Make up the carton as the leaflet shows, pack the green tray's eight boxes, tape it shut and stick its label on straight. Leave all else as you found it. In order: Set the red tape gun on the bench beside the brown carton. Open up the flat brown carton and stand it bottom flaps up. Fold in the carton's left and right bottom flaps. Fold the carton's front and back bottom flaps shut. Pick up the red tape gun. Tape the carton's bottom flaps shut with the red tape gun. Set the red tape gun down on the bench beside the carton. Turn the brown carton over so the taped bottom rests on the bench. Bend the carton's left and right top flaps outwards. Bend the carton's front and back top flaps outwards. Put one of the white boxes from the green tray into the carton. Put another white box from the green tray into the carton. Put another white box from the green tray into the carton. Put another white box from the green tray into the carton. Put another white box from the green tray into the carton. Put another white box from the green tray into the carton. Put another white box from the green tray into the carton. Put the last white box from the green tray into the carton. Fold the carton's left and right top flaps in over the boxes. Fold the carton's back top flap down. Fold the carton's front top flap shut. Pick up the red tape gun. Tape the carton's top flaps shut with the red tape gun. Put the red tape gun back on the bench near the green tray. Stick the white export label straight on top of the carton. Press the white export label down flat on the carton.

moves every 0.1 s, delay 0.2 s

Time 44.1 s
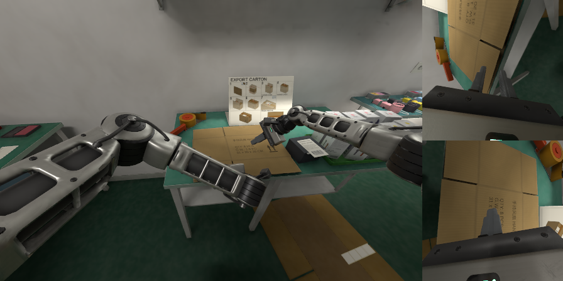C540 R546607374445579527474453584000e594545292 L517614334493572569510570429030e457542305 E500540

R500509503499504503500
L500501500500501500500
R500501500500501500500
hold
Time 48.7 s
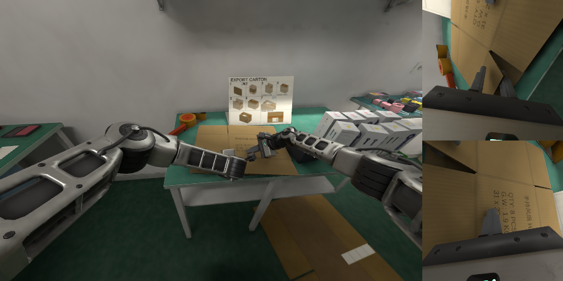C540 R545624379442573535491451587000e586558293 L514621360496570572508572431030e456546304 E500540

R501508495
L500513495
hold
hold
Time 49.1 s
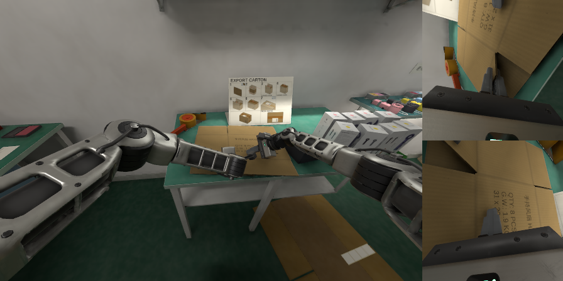C540 R545624379441573535491451587000e586558293 L514618362496566575506575434004e456545305 E500540

hold
hold
R512491489 L500512494
R523474480 L500511491493496494500
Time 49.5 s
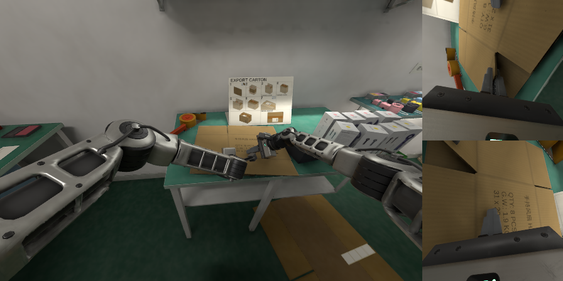C540 R545624378441573535491451587000e586558293 L514618362496565576504576435003e457545305 E500540

R527462479 L498504491493496489500
R524459480 L496495492494498482500
R524460480 L494488495495498477500e463488506
R523460479500500500500 L493485496494498477500
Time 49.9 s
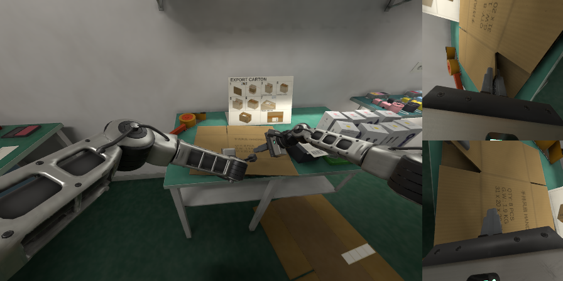C540 R552615371442574534490452587000e599551286 L513617360496565576506576435003e455545305 E500540

R516457480503501497500 L496476497487498483500
R508454480506501493500 L500465497480498489500
R504452480507502492500 L501456499479498493500
R504451479507502492500e517475475 L501454500481499495500
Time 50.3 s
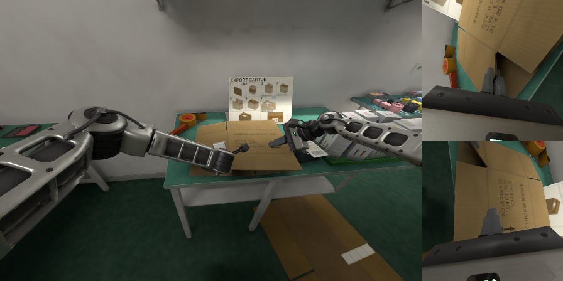C540 R562596362444575536490451586000e613541274 L511608359510569572522569431003e442537307 E500540

R504451480507502493500 L501456503481499496500
R504452480507502493500 L500458506481500497500
R504452480507502492500 L500460508482500496500
R503454481507503492520 L500463510482500496500
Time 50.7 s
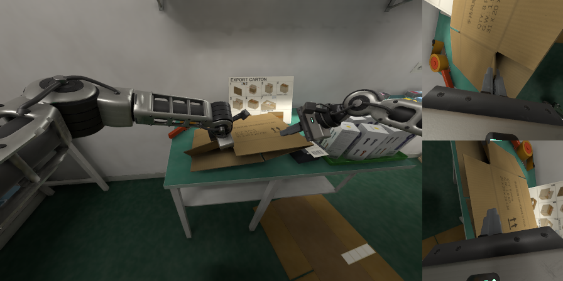C540 R564574353455576546486443581000e621530263 L511588360513586549527544415002e438525307 E500540

R499467487508503491500 L500468513483500497500
R496482493509503490500 L500473513485499497500
R493494498510503489500 L500481510489499497500
R490504502511504487500 L499491505
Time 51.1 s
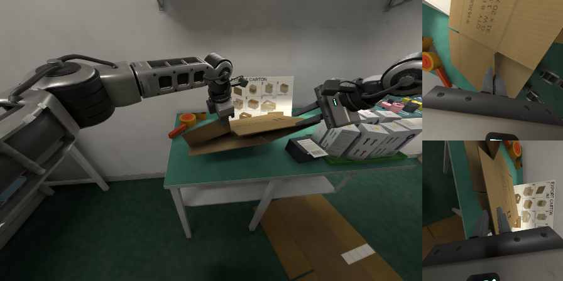C540 R565555345467575557481436574020e623526255 L511571365515596524527519406002e446520307 E500540

R489510505511504487500 L499499501498500498500
R489512505510503488500 L499501501
R491509504508502491500 L500501501
R494505503506502495500 L500500500500499498500
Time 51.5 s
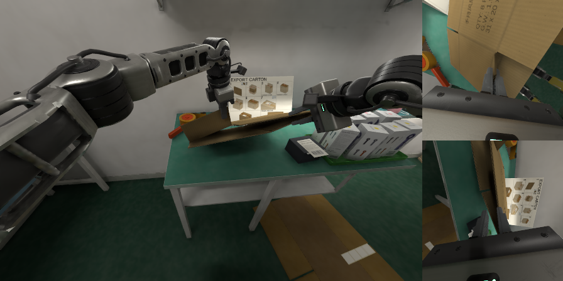C540 R561556345485570570472429565020e622526258 L510566367517598514528509404002e453519306 E500540

R497503501503501498500 L500500500
L500500500499500498500
hold
hold
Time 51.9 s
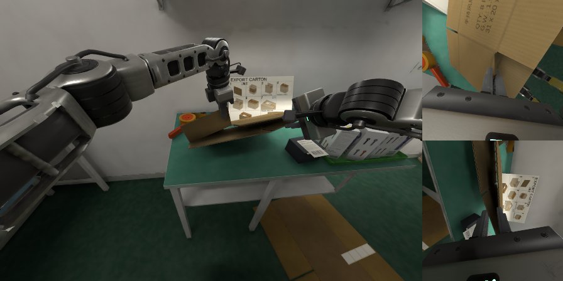C540 R558558346493564577468426559020e621527262 L510566367518597514529509405002e452519306 E500540

hold
hold
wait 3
R500506499504499498500
R500513497508499496500
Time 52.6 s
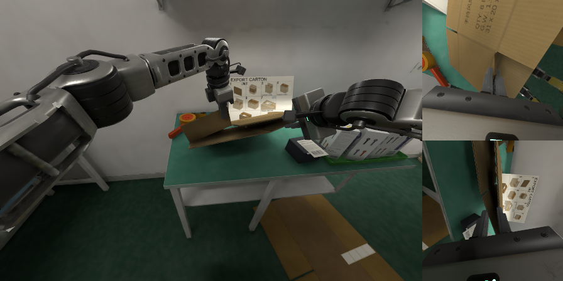C540 R558558346493564577467426559020e621527262 L510566367518597514528509404002e453519306 E500540

R500516495510499496500
R500514496509498497500e503506494
R499512505505498498500e500502501
R499512514
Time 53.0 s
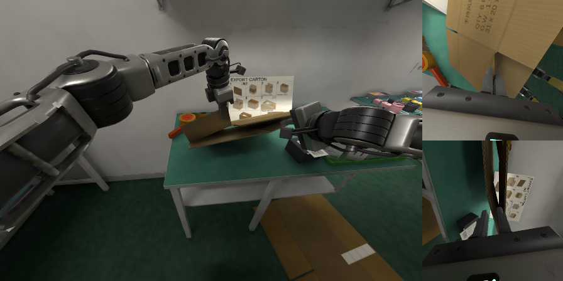C540 R558564345495555583463421549020e621529260 L510566367518597514528509404002e453519306 E500540

R498513520500500500500
R498514522
R498514522
R498513521
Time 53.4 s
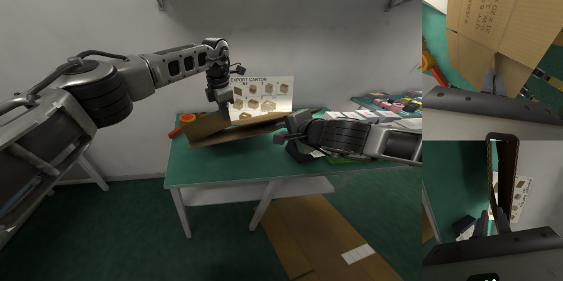C540 R558569352494553585461420547020e620531263 L510566367518597514528508404002e452519306 E500540

R498513522
R498512520
R499508512
hold
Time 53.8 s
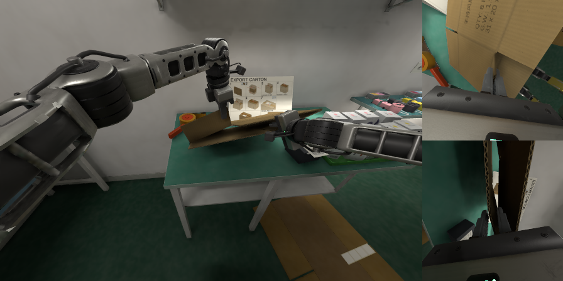C540 R557575362494553585461421547020e616533270 L510566367518597514528508404002e452519306 E500540

hold
R501499500500500500480
R501500500
R500500500
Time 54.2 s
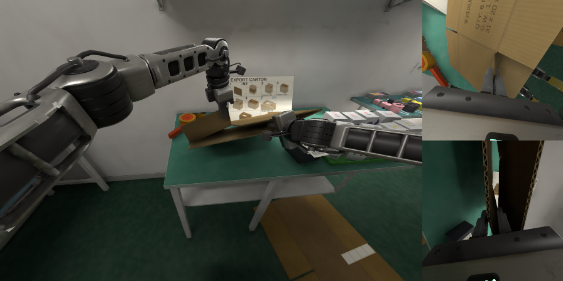C540 R557577363494553585461421547014e615534272 L510566367518597514528508404002e452519306 E500540

hold
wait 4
R493493484497498494500 L487485492499497494500
R485486467495496488500 L473470483499493489500
R479481460493494485500 L464463480499491486500
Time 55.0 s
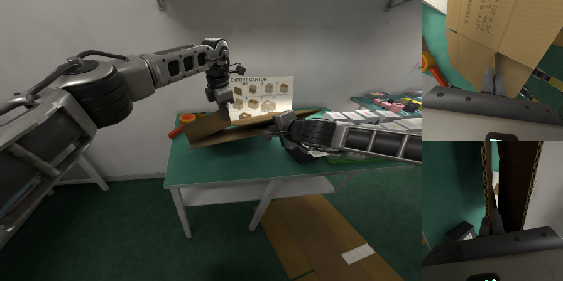C540 R556576363494553585461421547003e615534272 L510566366519597514529508405002e452519306 E500540

R481482459492493484500e497480505 L465463480498490486500
R484483460491492485500e494479507 L467464483497489487500
R484484460491492485500e492480509 L467467484496488487500
R484485461491491485500e491480510 L468471486496487488500
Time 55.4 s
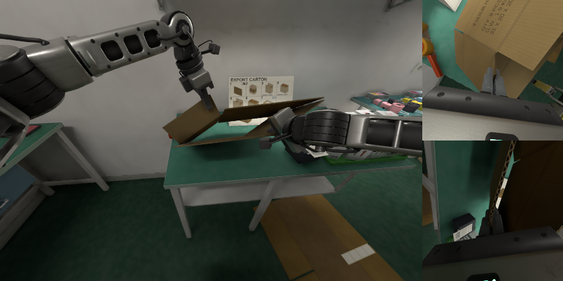C540 R548568345499563578440437550003e615528273 L495551358534593516543500410002e426515304 E500540

R486487462491491486500e489481510 L469476489496485489500
R488488464490490486500 L472479492495485491500
R489489466490489487500 L474482493495484492500
R490488468490489488500 L475484495494483493500
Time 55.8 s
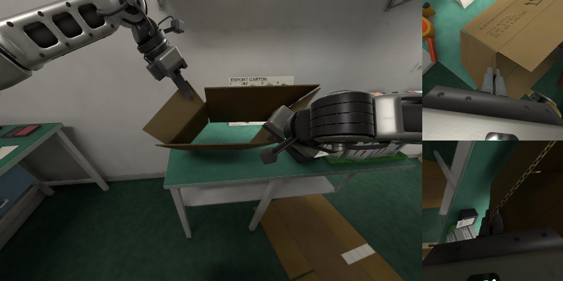C540 R541562328503573568422459548003e611519277 L481539353544588519559487420002e407513297 E500540

R491486469490488488500 L477485497494483494500
R492486471490488489500 L478486498493483495500
R492487473490487490500 L480488499493483497500
R494488476490487491500 L482492501492482498500
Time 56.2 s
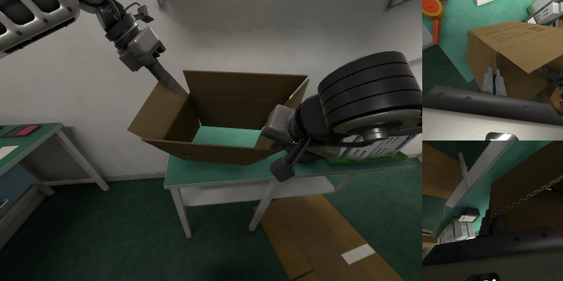C540 R537556314506583556409481538003e607511280 L470532351547585522575474439002e398512291 E500540

R495489478490486492500 L484495503492482499500e498490495
R496491481491486493500 L486497504491482500500
R497492483491486493500 L488498504491483501500
R498492485491486494500e497492499 L489501505491483502500
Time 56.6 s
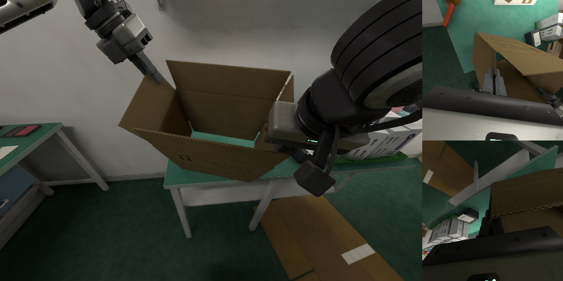C540 R534551303507590543402498520003e603505281 L462529351543587523587467464002e396509288 E500540

R499493487492486495500e499494498 L491503506490483502500
R500494489492486496500e500498499 L492505507490483503500
R500495492492486497500 L493506508490484504500
R501496494492486498500 L495507509490484505500
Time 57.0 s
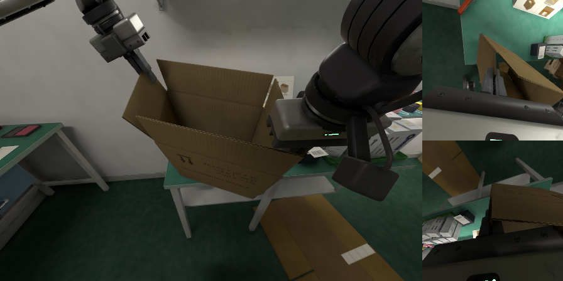C540 R534548297507595530400507500003e602502280 L457530354535592520594466492002e398506289 E500540

R502497495493485498500 L496508509489484506500
R502498497493485499500 L498509510489484506500
R503498499493486500500 L498510510489485506500
R503498501494486500500 L499511510489485507500
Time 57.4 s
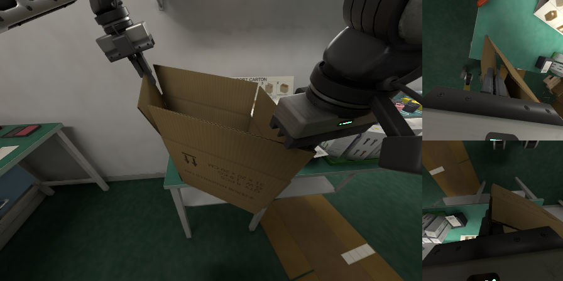C540 R534546294505599516403508478003e603504281 L455533358523597511595475519002e405504293 E500540

R504499502494486501500 L500511511489485507500
R504500501494482502500 L500511515490483507500
R505501501495480502500 L498511516490481507500
R504501499498484501500 L496508513494483506500
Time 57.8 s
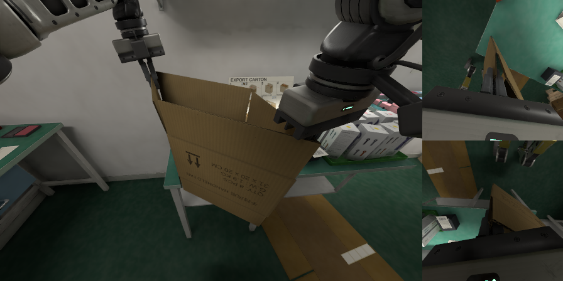C540 R536546295501600504407503463004e604507281 L456538361512599498593490537003e419503299 E500540

hold
R503499498502496499500 L491500500500496502500
R503499504502503499500e501496497 L490499495501503502500
R503499511502509499500 L493499490501509502500
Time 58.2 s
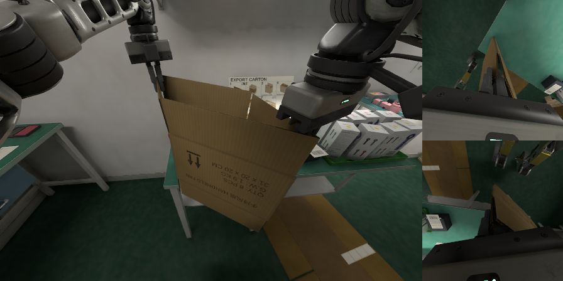C540 R536546297499600498411498455006e604510282 L457540364507599491589498545005e433505303 E500540

R500498514502513500500 L498498486501513501500
R497497519501516500500 L503497481501516500500
R495497521501517500500 L505498479500517500500
R493498520501516500500 L507498480500517500500
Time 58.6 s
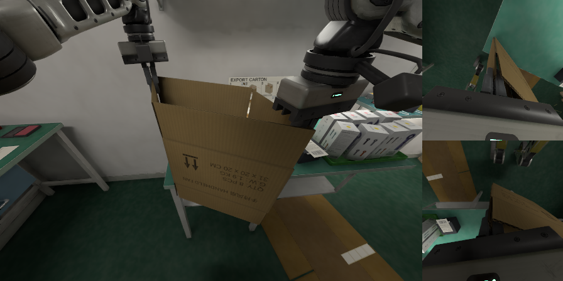C540 R537545302500600500404500473003e604509282 L455540358504599490596499527002e425504301 E500540

R492498519501515501500 L508498481500516500500
R494499514500511501500 L506498485500511499500e492492494
R496499508500506501500 L504499492500506499500e497491495
R498499504 L502499497
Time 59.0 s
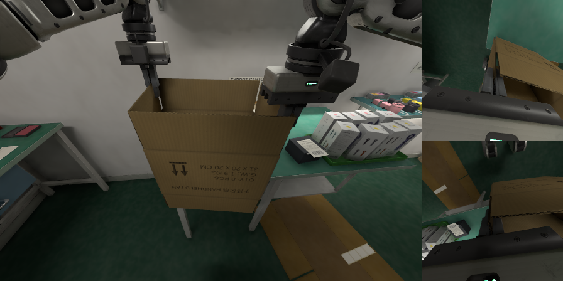C540 R535544311501600500400501498003e600508285 L458539350500600490600500502002e418503298 E500540

L501500499
L500500500500500500500
hold
hold
hold
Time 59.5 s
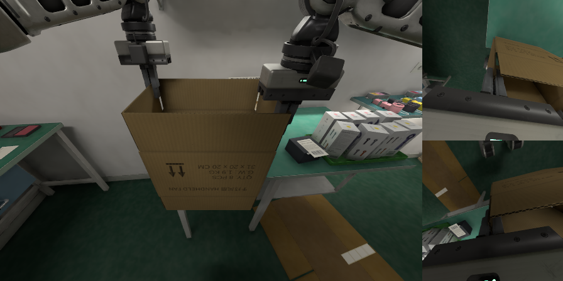C540 R534544313500600500400500501003e598507286 L459539348501600490600499498002e417501297 E500540

B501500502
B502500508
B503500515
L500500500 B504500522
B505500528
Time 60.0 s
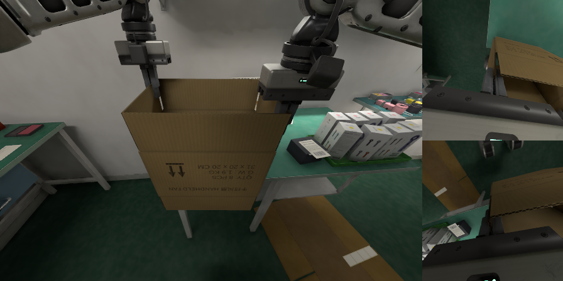C540 R534544313500600500400500501003e599507285 L458539348500600490600499498002e417501297 E500540

L499500500 B506500534
R499500500 B508500540
B509501546
L500500500 B510501551
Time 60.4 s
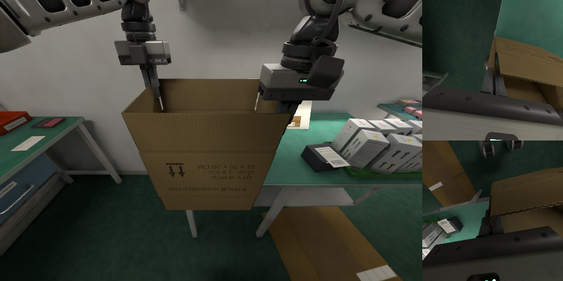C540 R534544313500600500400500501003e599507284 L458539348501600490600499499002e418501298 E500540

R499499500 B511501556
B512500561
B512500565
L500500500500499500500 B513501569
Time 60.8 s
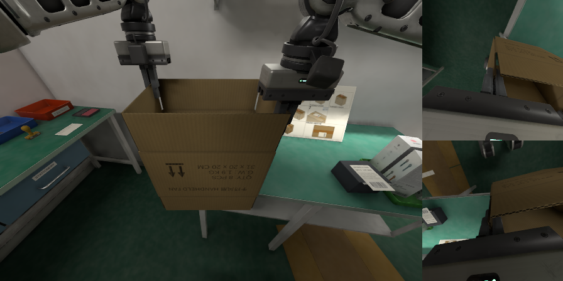C540 R534544313500600500400500501003e600507283 L458539348501600490600499499002e418501298 E500540

L499499499 B514501573
B515501576
R499500500 B515501578
B515501579
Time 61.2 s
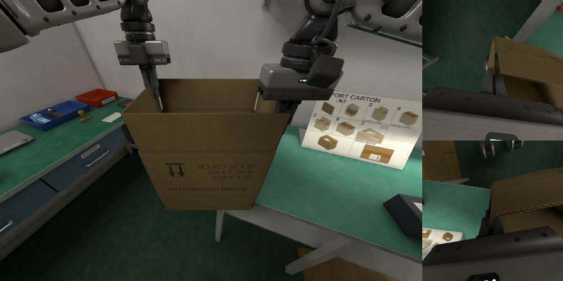C540 R534544313500600500400500501003e600507282 L458539348501600490600499499002e419501298 E500540

L500500500 B516501581
L500500500499500500500 B516501582
B516502583
B516502582
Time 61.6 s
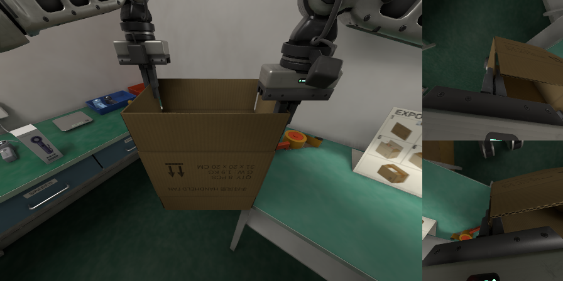C540 R534544313500600500400500501003e600507282 L458539348501600490600499499002e419501298 E500540

B516501581
B515501580
B515501578
B515501576
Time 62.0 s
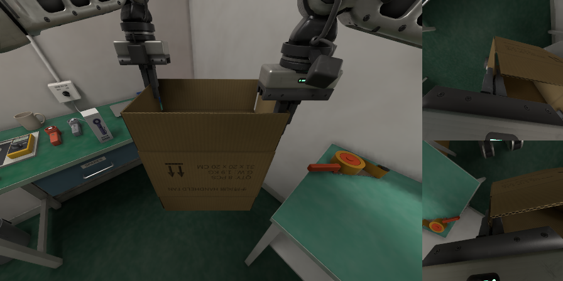C540 R534544313500600499400500501003e600507282 L458539348501599490600499499002e419501298 E500540

B514501573
L501500500500499501500 B513501570
B512501566
B512501561
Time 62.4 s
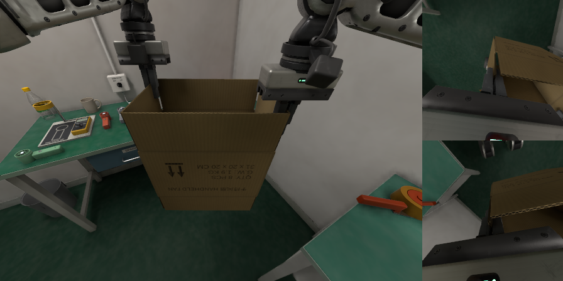C540 R534544313500600499400500501003e600507283 L458539348500599490600499499002e419501298 E500540

B511500556
B510500552
B509500547
R500499499 B508500541
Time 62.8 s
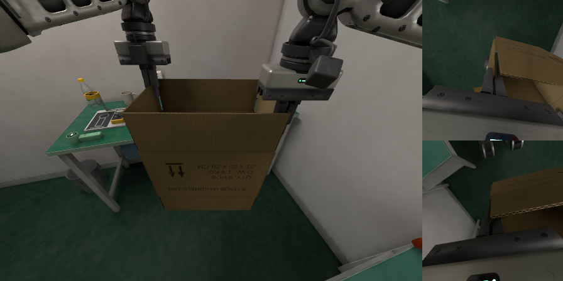C540 R534544313500600500400500501003e600507283 L458539348500599490600500499002e418501298 E500540

L501499500 B507500535
B506501528
B504501522
R500500500 L501500500499500500500 B503500516
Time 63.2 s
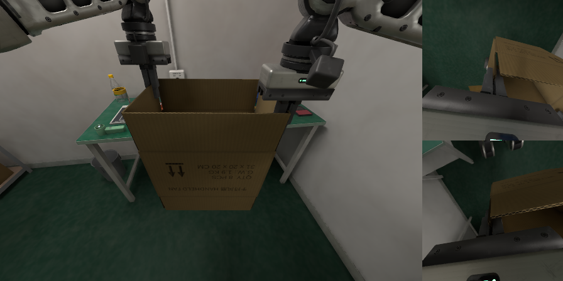C540 R534544313500600500400500501003e599507285 L458539348500599490600500499002e418501297 E500540

R501500499501500500500 B502500509
R501500500
hold
hold
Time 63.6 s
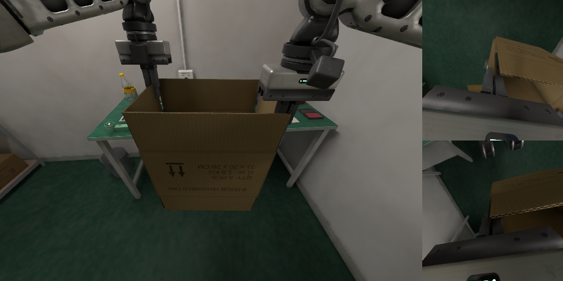C540 R534544312500600500400500501003e598507286 L459539348500599490600500499002e417501297 E500540

R500499500
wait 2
B499500500
B494500501
B485500503
